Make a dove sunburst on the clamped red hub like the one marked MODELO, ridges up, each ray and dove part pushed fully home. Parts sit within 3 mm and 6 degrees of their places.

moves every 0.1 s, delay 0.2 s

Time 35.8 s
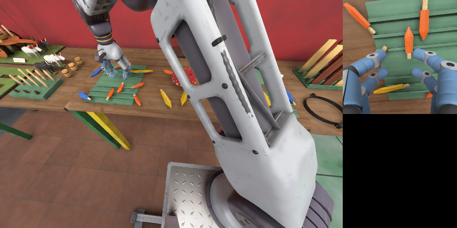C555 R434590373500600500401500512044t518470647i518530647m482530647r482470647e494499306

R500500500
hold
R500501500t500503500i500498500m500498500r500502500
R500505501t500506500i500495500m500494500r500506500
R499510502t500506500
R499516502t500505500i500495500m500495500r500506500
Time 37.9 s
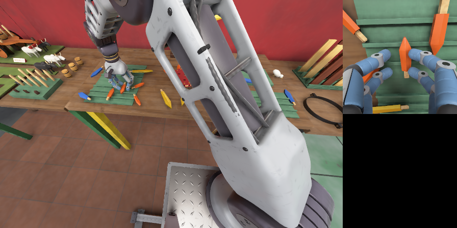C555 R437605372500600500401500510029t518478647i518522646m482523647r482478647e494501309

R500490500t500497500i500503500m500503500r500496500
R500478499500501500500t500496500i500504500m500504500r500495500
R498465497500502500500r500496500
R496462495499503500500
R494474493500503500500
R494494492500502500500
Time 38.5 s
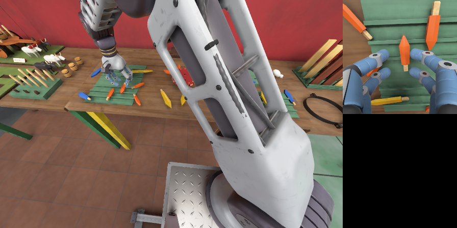C555 R437592371500600500401500513036t518474647i518526646m482526647r482474647e496497306

R496502494
R498502498
hold
R500500500
R500501501t500501500i500499500m500499500r500501500
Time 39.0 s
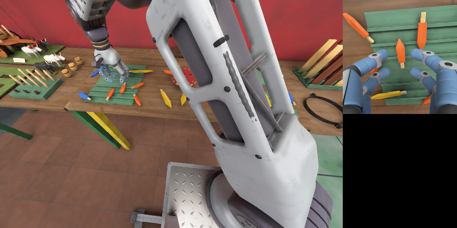C555 R435591369500600500401500514036t518474647i518526646m482526647r482474647e496496304

R500512504499497500500
R500525506498494500500
R500532506498494499500m500499500r500501500
R500531503499495499500
R500523501
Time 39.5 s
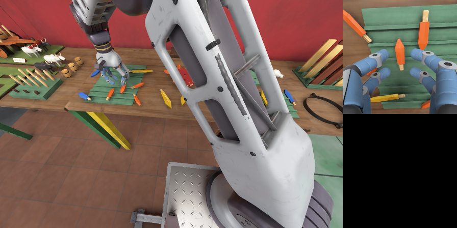C555 R435598370500600498400500509035t518475647i518526646m482526647r482474647e494500308

R500513500
hold
hold
hold
R500500500
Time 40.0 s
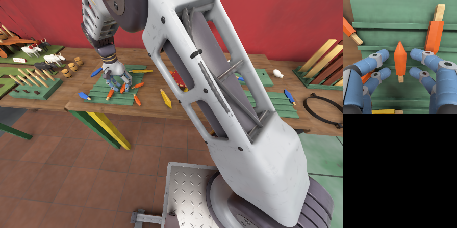C555 R435606371501600498400501506035t518475647i518525646m482525647r482475647e492503309

Rt500502500i500499500m500498500r500502500
Rt500506500i500496500m500495500r500505500
Rr500505500
Rt500506500i500496500m500495500r500505500
Rt500506500i500496500m500495500r500505500
Rt500506500i500496500m500495500r500505500
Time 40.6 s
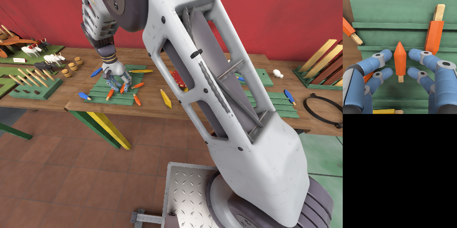C555 R435606371501600498400501506025t518481647i518522646m482520647r482480647e492503309

Rt500506500i500496500m500495500r500505500
Rt500506500i500496500m500495500r500505500
Rt500501499i500501500m500495500r500505500
Rt500507497i500491497m500491497r500509497
R500500500m500491496r500509496
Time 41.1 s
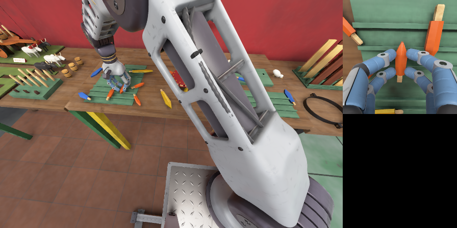C555 R435606371501600498400501506015t518487647i518519647m482516647r482485647e492503309

R500496500m500491496
R501491500t500504499
R506477501500503500500i500493498m500492497r500507497
R515468502500509500500t500505498i500492498m500491497r500509497
R532471503500523500500t500506497i500491497m500490496r500510496
